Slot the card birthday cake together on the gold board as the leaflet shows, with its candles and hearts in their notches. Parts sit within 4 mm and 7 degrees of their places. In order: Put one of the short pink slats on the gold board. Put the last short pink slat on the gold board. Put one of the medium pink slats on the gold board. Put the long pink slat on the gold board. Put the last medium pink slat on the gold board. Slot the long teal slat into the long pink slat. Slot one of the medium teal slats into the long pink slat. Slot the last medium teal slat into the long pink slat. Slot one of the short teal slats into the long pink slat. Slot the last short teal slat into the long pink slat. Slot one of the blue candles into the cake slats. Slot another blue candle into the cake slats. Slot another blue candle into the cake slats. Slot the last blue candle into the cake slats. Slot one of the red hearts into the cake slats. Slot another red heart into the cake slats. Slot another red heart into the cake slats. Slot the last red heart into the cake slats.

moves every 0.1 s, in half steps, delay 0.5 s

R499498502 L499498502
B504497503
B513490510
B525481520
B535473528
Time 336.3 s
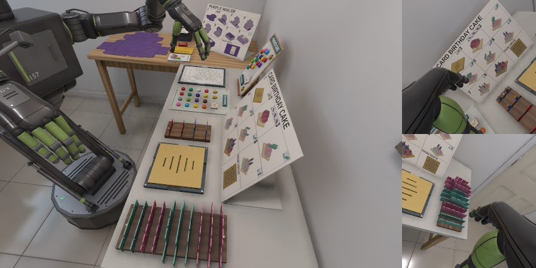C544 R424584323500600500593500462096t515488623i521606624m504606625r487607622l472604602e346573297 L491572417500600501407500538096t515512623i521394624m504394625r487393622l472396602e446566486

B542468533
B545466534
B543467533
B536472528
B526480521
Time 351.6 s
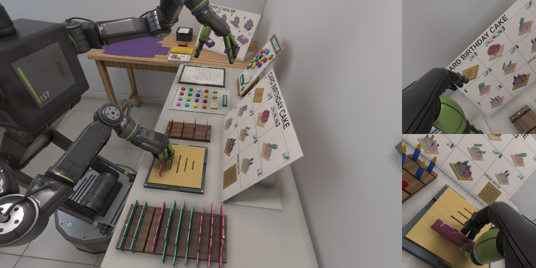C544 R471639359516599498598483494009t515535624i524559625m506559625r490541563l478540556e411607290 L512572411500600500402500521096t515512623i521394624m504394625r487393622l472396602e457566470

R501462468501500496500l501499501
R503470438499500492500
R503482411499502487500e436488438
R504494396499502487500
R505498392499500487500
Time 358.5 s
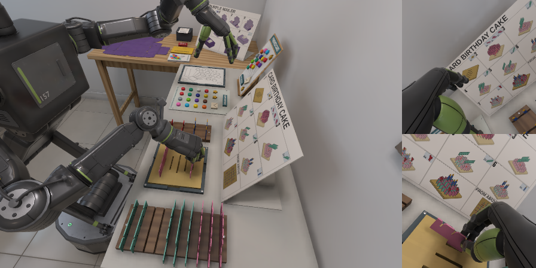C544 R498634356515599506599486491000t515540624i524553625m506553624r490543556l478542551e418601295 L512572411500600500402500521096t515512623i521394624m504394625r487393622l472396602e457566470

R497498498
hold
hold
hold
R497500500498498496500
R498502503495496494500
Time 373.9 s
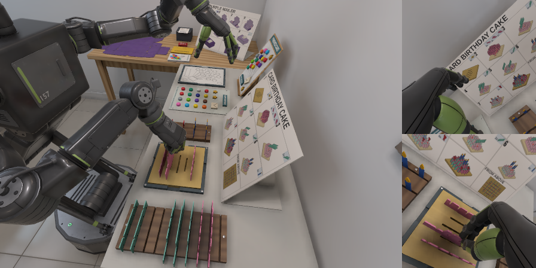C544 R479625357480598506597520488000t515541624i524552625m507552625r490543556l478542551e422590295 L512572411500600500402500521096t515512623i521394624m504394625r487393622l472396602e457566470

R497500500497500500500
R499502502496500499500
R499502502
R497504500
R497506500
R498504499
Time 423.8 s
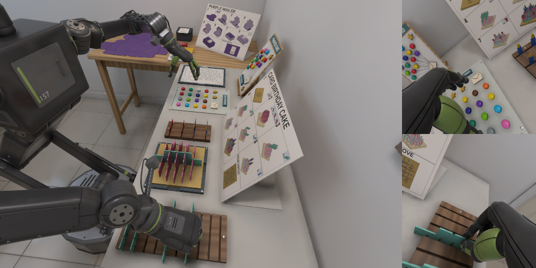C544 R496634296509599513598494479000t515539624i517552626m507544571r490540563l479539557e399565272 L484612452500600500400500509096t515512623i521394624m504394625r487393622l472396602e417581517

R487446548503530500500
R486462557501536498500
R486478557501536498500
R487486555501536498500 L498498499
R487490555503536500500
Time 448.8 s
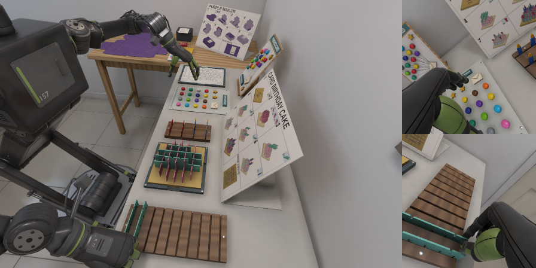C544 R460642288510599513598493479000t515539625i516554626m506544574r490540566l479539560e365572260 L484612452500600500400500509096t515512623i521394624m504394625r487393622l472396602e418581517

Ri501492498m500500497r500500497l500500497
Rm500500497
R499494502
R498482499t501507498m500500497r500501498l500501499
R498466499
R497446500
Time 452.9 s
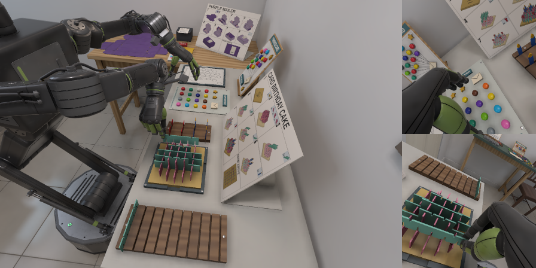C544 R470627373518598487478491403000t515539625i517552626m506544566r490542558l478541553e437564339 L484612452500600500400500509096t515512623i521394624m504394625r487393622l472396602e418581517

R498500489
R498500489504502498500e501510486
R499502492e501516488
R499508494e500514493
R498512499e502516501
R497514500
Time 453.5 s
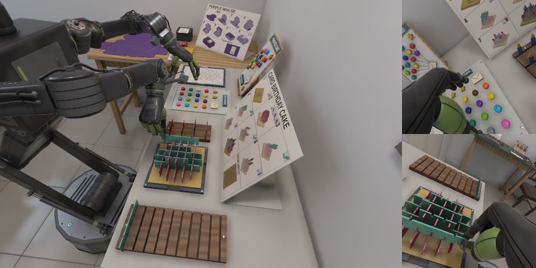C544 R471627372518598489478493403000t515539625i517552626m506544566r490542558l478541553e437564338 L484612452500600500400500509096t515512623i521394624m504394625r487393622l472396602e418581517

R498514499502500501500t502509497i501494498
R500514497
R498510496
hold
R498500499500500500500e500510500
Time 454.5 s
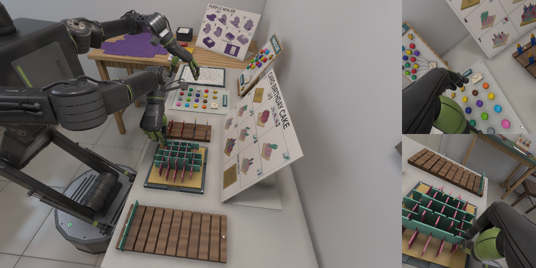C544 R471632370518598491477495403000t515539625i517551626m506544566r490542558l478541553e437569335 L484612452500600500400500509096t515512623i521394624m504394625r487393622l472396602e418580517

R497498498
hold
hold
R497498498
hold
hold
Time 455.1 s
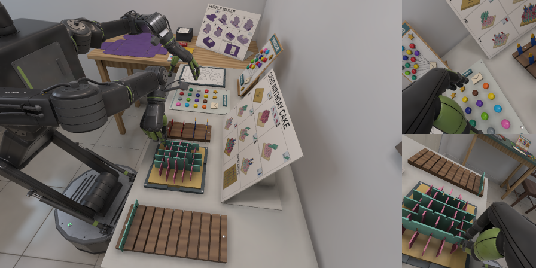C544 R471632370518598491477495403000t515539625i517551626m506544566r490542558l478541553e437570335 L484612452500600500400500509096t515512623i521394624m504394625r487393622l472396602e418581517

R497498500499502502500
R499500502496504502500
R497504500e501498516
R497508500
R498508499
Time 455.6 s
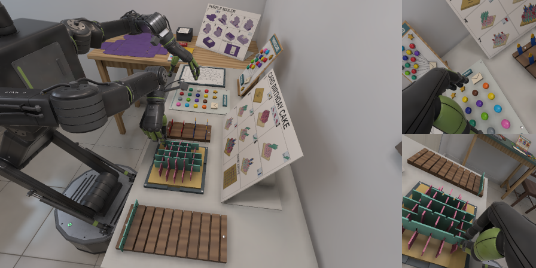C544 R471632370518598491477495403000t515539625i517551626m506544566r490542558l478541553e437570335 L484612452500600500400500509096t515512623i521394624m504394625r487393622l472396602e418581517

R497508498
R497506498
R498506499e500514500
R498508499e500516500
R497508498e500512500
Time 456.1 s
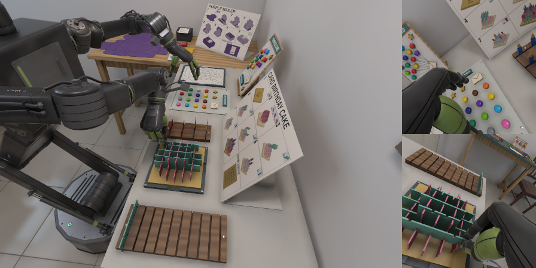C544 R471633371517598489476493403000t515539625i517551626m506544566r490542558l478541553e437570337 L484612452500600500400500509096t515512623i521394624m504394625r487393622l472396602e418580517

R497508498
R497508498500500497500
hold
R498500499
hold
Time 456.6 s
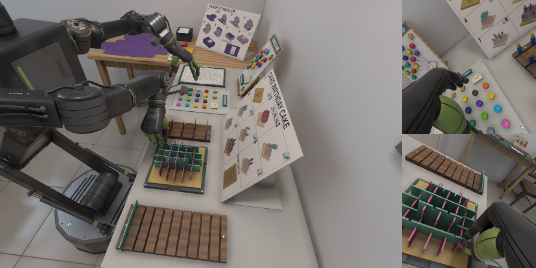C544 R471636371517598489476493403000t515539625i517551626m506544566r490542558l478541553e437573337 L484612452500600500400500509096t515512623i521394624m504394625r487393622l472396602e418581517

hold
hold
Rt501507498i501497499
Rt500502500i500499500
Rt500499500i500501500
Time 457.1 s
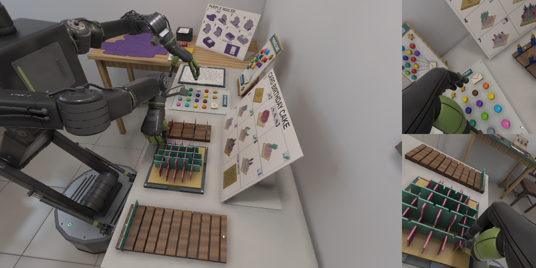C544 R471638370518598488476493403000t515539625i517551626m506544566r490542558l478541553e437574337 L484612452500600500400500509096t515512623i521394624m504394625r487393622l472396602e418581517

Rt500497500i499503501
Rt500495500i499506501
Rt500494499i498514501m500500504r500500502l500500502
Rt500497499i498511500m500500506r500500504
Rt500501499i499505499m500500506l501498503
Rt500502500i500499499m500499504r500500503l501498503
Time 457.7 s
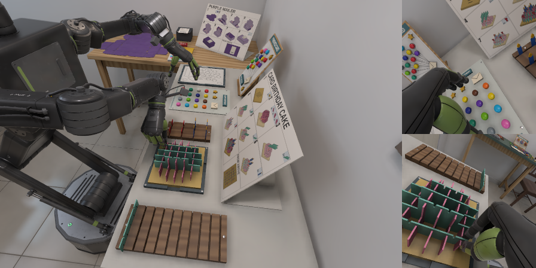C544 R471638371518598488476493403000t515537625i517551626m506544566r490542558l478541553e437574337 L484612452500600500400500509096t515512623i521394624m504394625r487393622l472396602e418581517

Rm500500502l501499503
Rm500500502r500500502
Rr500500502l500500502
hold
Rr500499501
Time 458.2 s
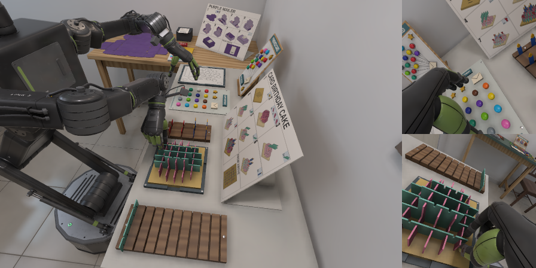C544 R471638371518598488476493403005t515532624i515561626m506544571r490542562l478540555e438574337 L484612452500600500400500509096t515512623i521394624m504394625r487393622l472396602e418581517

Rr500499501
R497494498
R497480498
R498464496500498500500
R500452483500492500500e497460483
R499450467500484500500e495452466
R498468452500474500500e489448450
R499488440500466500500e483438445
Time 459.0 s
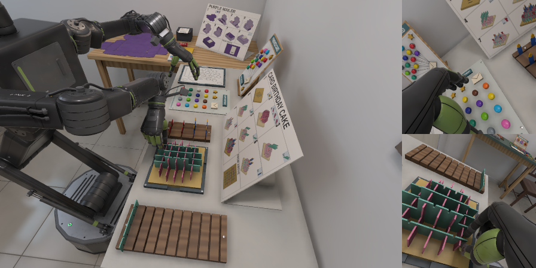C544 R471637370518598488476493403003t515534624i516560626m506544574r490541566l478539559e437574336 L484612452500600500400500509096t515512623i521394624m504394625r487393622l472396602e418581517

R500496433500462500500e478440442
R500500433499464502500e476460435
R500502433499464502500
R498500432500464500500
R495500432498464499500
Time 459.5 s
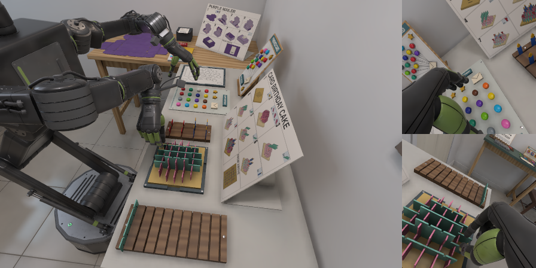C544 R471627363519598491491493401003t515534624i516560626m506544574r490540566l478539559e436564329 L484612452500600500400500509096t515512623i521394624m504394625r487393622l472396602e418581517

R495500432498464499500e458498419
R492500432499464502500e450502416
R491500431499464502500
R488500432498464499500
R485500432498464499500
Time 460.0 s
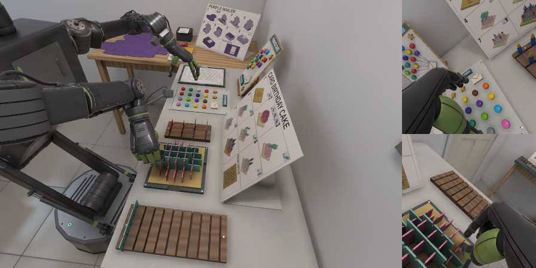C544 R471628346520598497522493403003t515534624i516560626m506544574r490540566l478539559e428553309 L484612452500600500400500509096t515512623i521394624m504394625r487393622l472396602e418581517

R482500433498466499500
R480500433497466500500e411518425
R477500433499464502500e400538427
R475502432499464502500e392544434
R474502431498464499500e387548444
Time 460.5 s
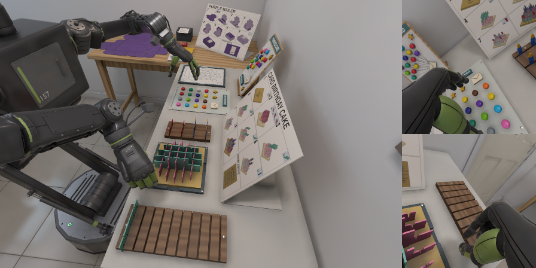C544 R468629326518598504557493418003t515534624i516560626m506544574r490540566l478539559e413552287 L484612452500600500400500509096t515512623i521394624m504394625r487393622l472396602e418581517

R472500433498464499500e386544459
R471502432499464502500e396542473
R471502434498466503500e403538481
R473508435497466500500e417526491
R476520445497468500500
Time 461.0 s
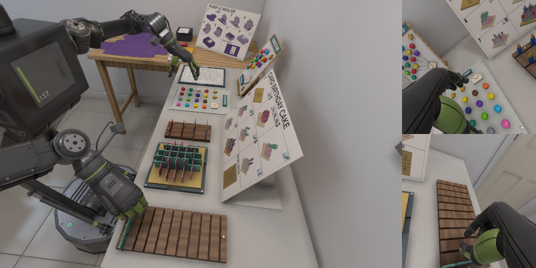C544 R463630311515598509579493440003t515534624i516560626m506544574r490540566l478539559e388559267 L484612452500600500400500509096t515512623i521394624m504394625r487393622l472396602e417581517

R484524464497480500500
R492528484500490500500
R496520495
hold
hold
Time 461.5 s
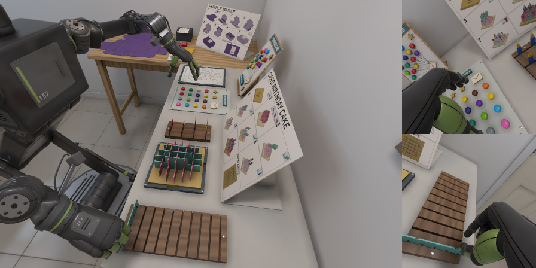C544 R456632294511599513595493469003t515534624i516560626m506544574r490540566l478539559e360570260 L483612452500600500400500509096t515512623i521394624m504394625r487393622l472396602e418581517

hold
R499498502
R499500502
R500510503
R499518504497500500500
R499520504
R498518503
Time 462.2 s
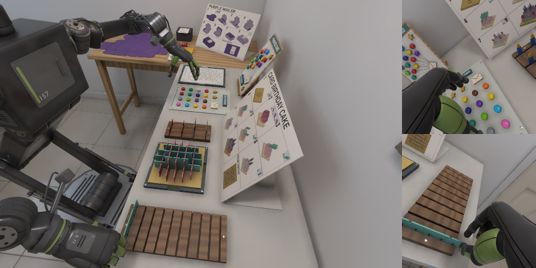C544 R453637289510599514598493479003t515534624i516560626m506544574r490540566l478539559e356572260 L483612452500600500400500509096t515512623i521394624m504394625r487393622l472396602e418581517

R500510500
hold
hold
Rt500505500i501495500
hold
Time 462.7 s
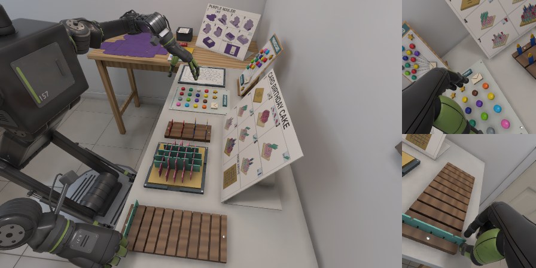C544 R453640289510599513598493479003t515534624i516560626m506544574r490540566l478539559e358572260 L483612452500600500400500509096t515512623i521394624m504394625r487393622l472396602e418581517

Rt500505500i501494500
Rt500505500i500494500
Rt500504500
Rt500502499
Rt501506497i501493497m500500497r500500498l501500498
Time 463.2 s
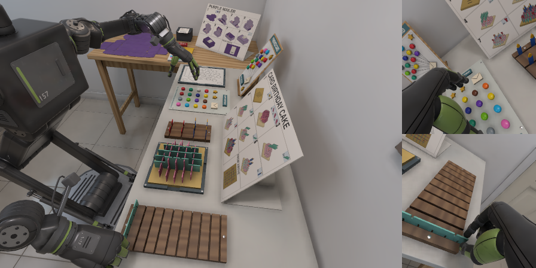C544 R454642289510599513598493479001t515535624i516559626m506544574r490540566l478539559e358572260 L483612452500600500400500509096t515512623i521394624m504394625r487393622l472396602e418581517

R497500500t501507497i501494498r500500497
Rt501510497i501493498m500500497l501501497
R497496500t501509498i501494498m500500497r500500497
R499484502m500500497r500500497l500500498
R503470502500502500500m500500497l500500498
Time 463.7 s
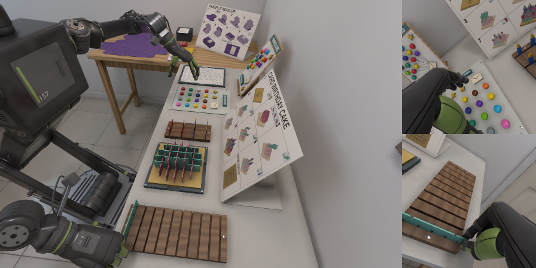C544 R454642289510599513598493479000t515539625i516553626m506544574r490540566l478539559e358572260 L483612452500600500400500509096t515512623i521394624m504394625r487393622l472396602e418581517

R507460510501510498500m500500497r500501497l500500498
R512460524501518498500
R518470536501526498500t501510497m500501498l500501499
R524482542501534498500
R525486548501536498500
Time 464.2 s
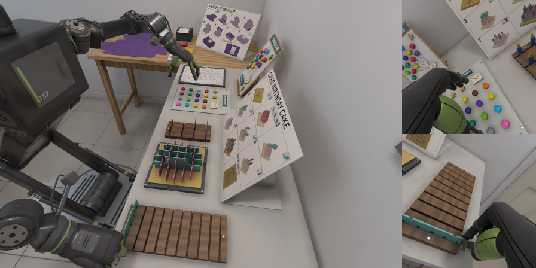C544 R454641289510599513598493479000t515539625i517551625m506544569r490541561l479540556e358572260 L484612452500600500400500509096t515512623i521394624m504394625r487393622l472396602e418581517

R525486551501536498500t505510497r500501499
R524490552501536498500
R523492554501536498500
R524490555501536498500
R524490552501536498500t506508499i500498499l501500499
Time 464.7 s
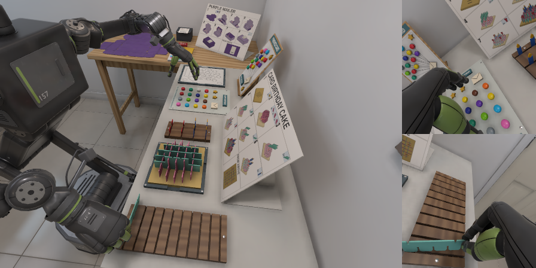C544 R458633295513599511591493460000t512538625i517551625m506545566r490541559l478540553e366569260 L483611452500600500400500509096t515512623i521394624m504394625r487393622l472396602e418581517

R518488550501536498500t505503500i499504501m500499503r500499503l501500502e586480548
R510486547501536498500t506502501i499505502m500499505r500499505l501499503e579484551
R507484545501536498500i499506502m500499506r500499505l500499505
R506486546503536500500r500499504
R506488546502536501500m500500503r500499503l500500503
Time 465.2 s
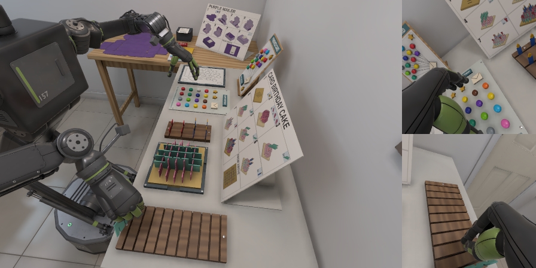C544 R465629309518598505570491429000t509542623i518545623m506545566r490542558l478541553e389565267 L483612452500600500400500509096t515512623i521394624m504394625r487393622l472396602e418581517

R503488547500536500500m500500502e561488565
R499488549500536500500e555476567
R497486548501536498500t506501500i500503501m500500501r500500501e548470573
R496486546501536498500e541470570
R494486545501536498500i500503501e535474570
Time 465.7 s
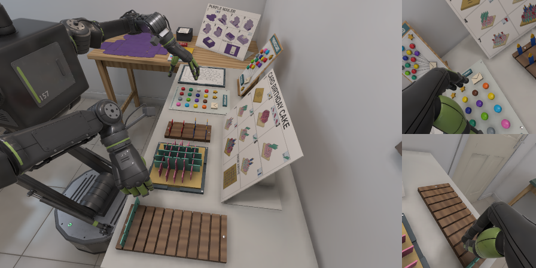C544 R468626320520598500545491411000t509542624i517548625m506543572r490541563l479539558e409562280 L484612452500600500400500509096t515512623i521394624m504394625r487393622l472396602e418581517

R494486545500536500500i500502500e531476570
R495488544500536500500t505502499i500501500e526478569
R495500541500532500500t505504498i500499499m500500499r500500499l500500499e523486564
R495514534501524498500i501499500m500500497r500500497l500500498e517490555
R497526518503514500500l500500497e510494537
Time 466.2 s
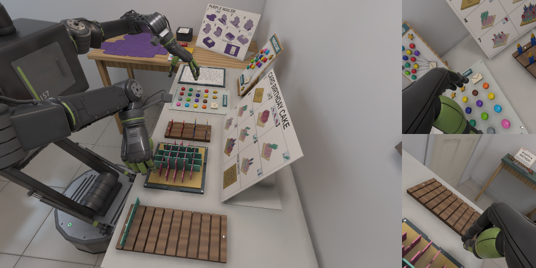C544 R469622334520598492508490401000t509542624i518549625m506543574r490540566l479540559e424557298 L484612452500600500400500509096t515512623i521394624m504394625r487393622l472396602e418581517

R498530503m500500497r500500497e507504520
R497520498m500500497r500501498l501500498
Rr500501498
hold
hold
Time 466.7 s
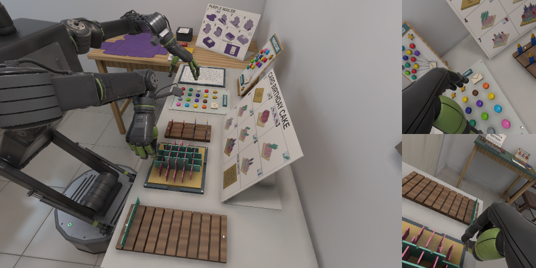C544 R468622345518597486479490403000t509543623i518549625m506543572r490540564l478540558e431552316 L484612452500600500400500509096t515512623i521394624m504394625r487393622l472396602e418581517

Rt504502499
Ri500501500
R498496496i501501500
R500486490500494500500t504499500i501504501m500500501r500500501
R500476483500486500500t504493501i500509502m500500503r500500502l500500502
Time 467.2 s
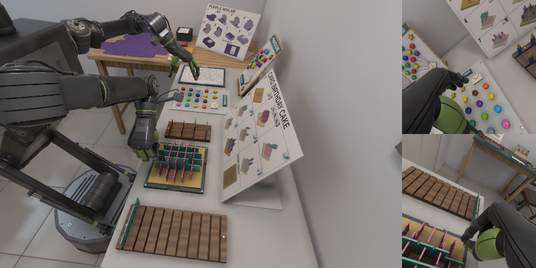C544 R468626345517598487479491403000t510543623i519548625m506543569r490541561l479540556e431552318 L484612452500600500400500509096t515512623i521394624m504394625r487393622l472396602e418581517

R500484470500476500500t503489501i499512502m500500505l500499504
R501496458500470500500i498510501r500500502
R500504453500466500500t500496501i498505500r500500502l500500502
R502504454500464500500t501499500i498501499m500500501
R502506454497464500500t501501500r500500502
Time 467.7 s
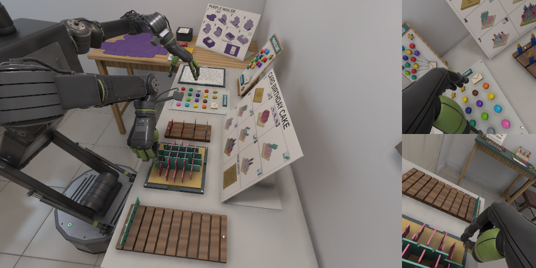C544 R468625344518598487480491402000t510542622i520549625m506543569r490541561l479540555e431551317 L484612452500600500400500509096t515512623i521394624m504394625r487393622l472396602e418581517

R500506456497466500500t501501500
R499506454500466500500
R497506453500464500500i499500500
R494506454500464500500
R492506454500464500500t501501500e447512437
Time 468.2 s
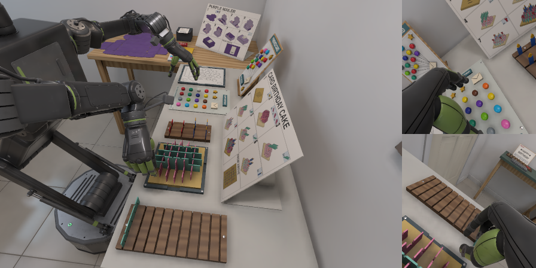C544 R469625333520598493512491401005t514532624i517561626m506543574r490541565l479539559e424548305 L484612452500600500400500509096t515512623i521394624m504394625r487393622l472396602e418581517

R490506453499464502500e441526432
R487506453499466502500e435536430
R484506454500466500500e427540434
R484506454498466499500e420540436
R480508456499466502500e417542444
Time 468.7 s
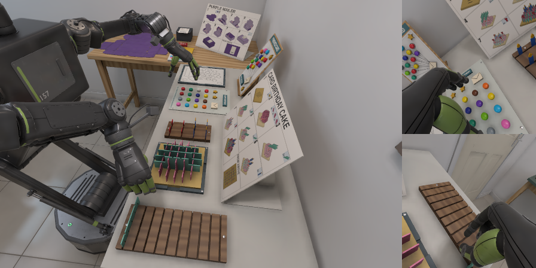C544 R469627321520598500545491411004t514533624i516561626m506543574r490541566l479539559e413547289 L484612452500600500400500509096t515512623i521394624m504394625r487393622l472396602e418581517

R479506455499464502500e411542452
R474506454499464502500e408542460
R473506455499466502500e409540468
R474508454499464502500e415536477
R475508457499464502500
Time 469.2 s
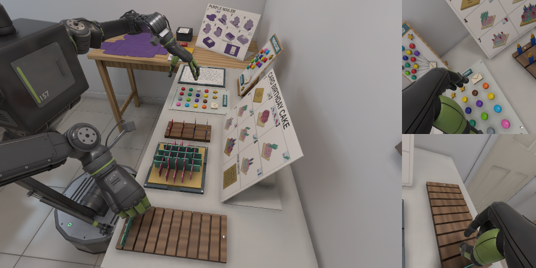C544 R465630309517598506572491431003t515534624i516561626m506543574r490541566l479539559e394556271 L484612452500600500400500509096t515512623i521394624m504394625r487393622l472396602e417581517

R475506459500466500500
R477510463500470500500
R485516474498478499500
R490520483497488500500e484516498
R495514494499494502500
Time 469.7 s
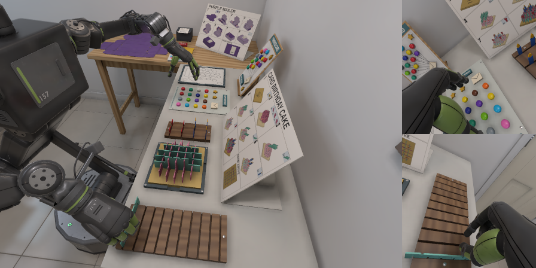C544 R458632298513599511591493459003t515534624i516561626m506543574r490541566l479539559e370567261 L484611452500600500400500509096t515512623i521394624m504394625r487393622l472396602e418581517

R498504499
hold
hold
hold
hold
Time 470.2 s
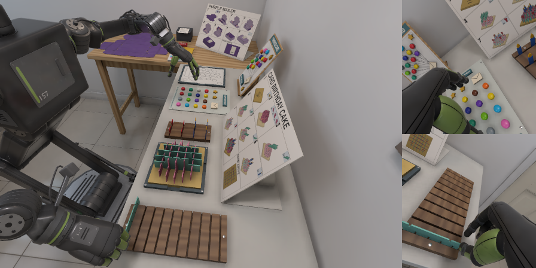C544 R454636291511599513597492478003t515534624i516561626m506543574r490541566l479539559e358572260 L483612452500600500400500509096t515512623i521394624m504394625r487393622l472396602e417580517

R499498502
R500498503
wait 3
R497512500
R496522499503502500500
R497524500
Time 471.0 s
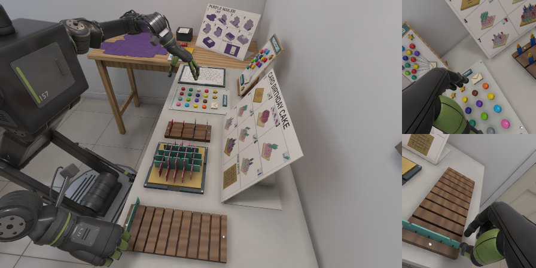C544 R455636291510599513598493479003t515534624i516561626m506543574r490541566l479539559e358572260 L483612452500600500400500509096t515512623i521394624m504394625r487393622l472396602e418581517

R497520500500500500500
R499510502
hold
hold
Rt500503500i500496500
hold
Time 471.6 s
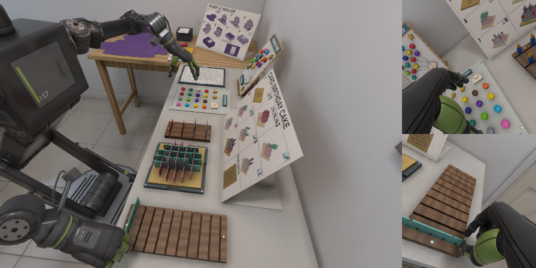C544 R454640291510599514597493478003t515534624i516561626m506543574r490541566l479539559e359573260 L483612452500600500400500509096t515512623i521394624m504394625r487393622l472396602e418581517

Ri500496500
Rt500503500i500495500
hold
Rt500503501i501495500
Rt500503501
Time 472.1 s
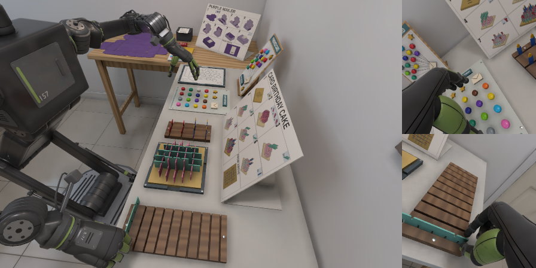C544 R454642291510599514597493479001t515535624i516559626m506543574r490541566l479539559e359573260 L483612452500600500400500509096t515512623i521394624m504394625r487393622l472396602e418581517

Rt500501499
Rt501505497i501493497m500500498r500500498l500500499
Ri501492497m500500497r500500497l500500497
Rt501507498i501492498m500500497l501500497
Rm500500497r500500497
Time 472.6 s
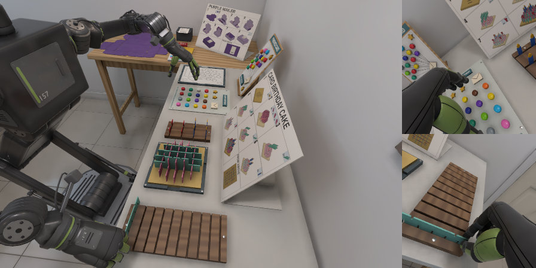C544 R454642291510599514597493479000t515538625i516554626m506543574r490541566l479539559e359573260 L483612452500600500400500509096t515512623i521394624m504394625r487393622l472396602e418581517

R498488499m500500497r499500497l501501498
R498476499m500500497l500500498
R500462500m500500497r500500497l500500498
R500452503500502500500
R505436514501510498500m500501498r500501498l500501498
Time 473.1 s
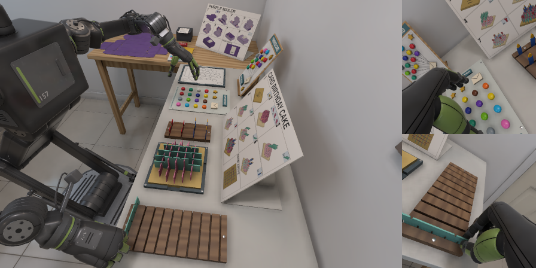C544 R454642291510599514597493479000t515539624i517552626m506543571r491541563l479539557e359573260 L483612452500600500400500509096t515512623i521394624m504394625r487393622l472396602e418581517

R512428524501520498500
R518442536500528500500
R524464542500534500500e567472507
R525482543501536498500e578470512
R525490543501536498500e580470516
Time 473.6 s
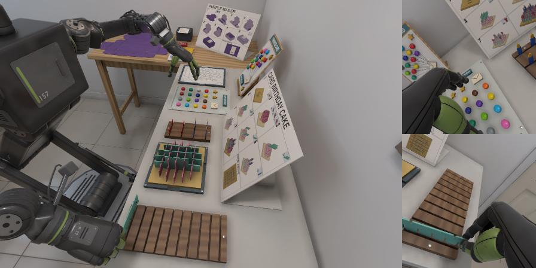C544 R454633292510599514597493477000t515539624i517552626m506544567r490541559l479540554e357572260 L483612452500600500400500509096t515512623i521394624m504394625r487393622l472396602e418581517

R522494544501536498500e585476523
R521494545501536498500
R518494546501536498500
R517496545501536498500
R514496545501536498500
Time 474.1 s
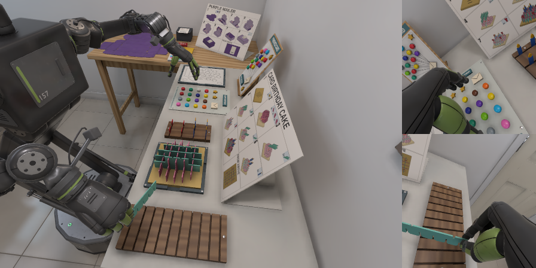C544 R460622301515598510586492450000t515539624i517552626m506544566r490541558l478541553e370566261 L484612452500600500400500509096t515512623i521394624m504394625r487393622l472396602e418580517

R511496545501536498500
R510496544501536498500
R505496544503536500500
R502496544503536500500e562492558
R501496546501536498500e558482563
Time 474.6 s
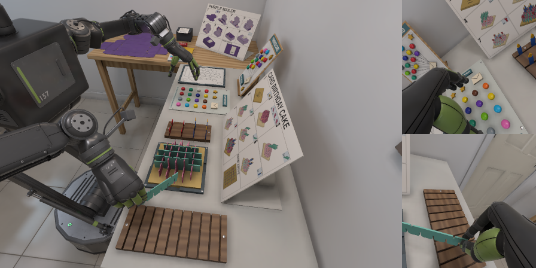C544 R466621313519598504564491424000t515539624i517552626m506544566r490541558l478541553e393561269 L484612452500600500400500509096t515512623i521394624m504394625r487393622l472396602e418581517

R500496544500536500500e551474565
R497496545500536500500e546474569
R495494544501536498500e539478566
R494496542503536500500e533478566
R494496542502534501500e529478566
